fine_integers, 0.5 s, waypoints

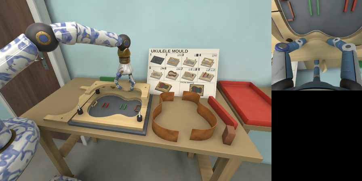R 522 -406 97, 1 1 -100, 58 82 1, 73, tips 0 -41 146, 34 21 146, -46 26 146. Base. Camera -118 -612 463, 84 20 -51, 21 -98 -4
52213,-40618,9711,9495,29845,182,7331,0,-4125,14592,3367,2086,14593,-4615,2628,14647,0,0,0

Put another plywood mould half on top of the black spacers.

52240,-40639,9098,9492,29846,218,5856,-100,-2624,14290,960,1387,13890,-1323,1019,13847,-5,3,2
